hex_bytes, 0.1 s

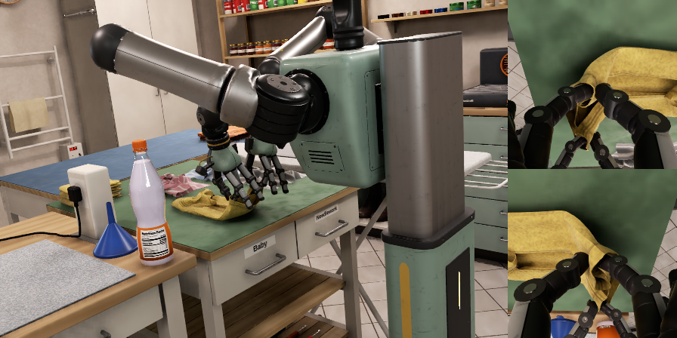R -35 408 1478, -20 98 -10, 72 8 -69, 1, tips 0 -11 146, 23 86 141, 0 7 148, -23 86 141. L -104 408 1400, 9 98 20, -74 -7 67, 0, tips 0 11 146, 23 -86 141, 0 -6 147, -23 -86 141. Base. Camera 1347, -2 24 97, 99 10 0

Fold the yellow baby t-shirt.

7E979B7C3800800800FFF8008008008008008008008008008008008007F78637C1800800800FFF800800800800800800800800800800800800800800800
